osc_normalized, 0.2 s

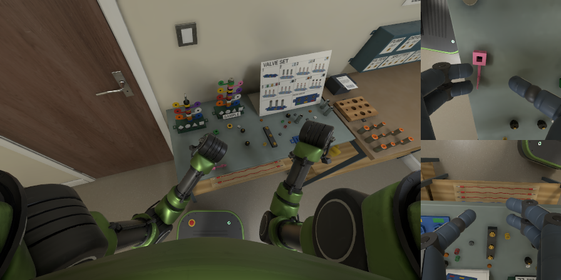R 384 -391 914, 0 0 -100, -38 93 0, 38, tips 0 -28 145, 12 27 147, -12 27 147. L 401 0 873, 0 0 -100, 99 11 0, 40, tips 0 29 130, 12 -28 130, -12 -28 131. Base. Head 0 60. Camera 99 -1 1551, 50 0 -87, 0 -100 0

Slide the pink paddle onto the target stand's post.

[0.000, 0.000, 0.000, 0.000, 0.000, 0.000, 0.40, 0.000, 0.000, 0.000, 0.000, 0.000, 0.000, 0.000, 0.000, 0.000, -0.052, -0.022, -0.056, -0.006, -0.005, -0.010, 0.36, 0.000, 0.000, 0.000, 0.000, 0.000, 0.000, 0.000, 0.000, 0.000, 0.000, 0.000, 0.000, 0.000, 0.000]
